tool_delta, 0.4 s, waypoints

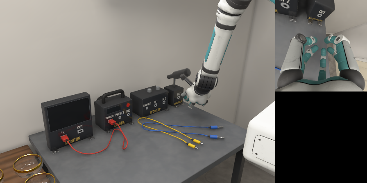R 274 494 1091, 3 68 73, 98 12 -15, 33, tips 0 -31 147, 27 -9 146, 16 23 147, 0 14 146, -13 -9 145. Base. Camera 573, 0 38 92, 100 -1 0

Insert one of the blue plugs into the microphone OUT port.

R481509465463509540499t500500500i500500500m500500500r500500500l500500500 B500500500
